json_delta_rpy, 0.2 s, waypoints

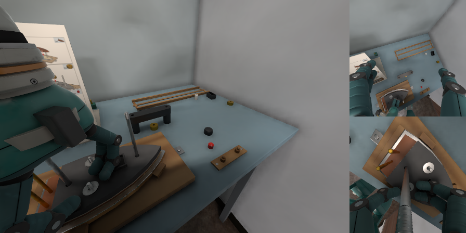R 299 96 48, -1 -5 -100, 92 -39 1, 27, tips 0 -22 130, 12 23 131, -12 20 131. L 536 63 403, 48 -16 -86, -4 -99 16, 126, tips 0 75 145, 12 -74 147, -12 -74 147. Base. Head -8 32. Camera 196 -12 225, 84 -12 -53, -14 -99 0

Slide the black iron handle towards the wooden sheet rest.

{"right": {"position": {"x": 0.2, "y": 0.0, "z": 0.2}, "rotation": {"roll": 0.1, "pitch": 0.0, "yaw": 0.0}, "grip": 0.24, "thumb": {"thumb_x": 0.0, "thumb_y": -2.2, "thumb_z": -0.1}, "index": {"index_x": 0.0, "index_y": -0.3, "index_z": 0.0}, "middle": {"middle_x": 0.0, "middle_y": 2.7, "middle_z": 0.0}}, "left": {"position": {"x": -0.1, "y": -0.1, "z": -0.1}}, "base": {"forward": 0.0, "left": -0.2, "turn_left": 0.0}, "head": {"pan": -0.1, "tilt": -0.1}}
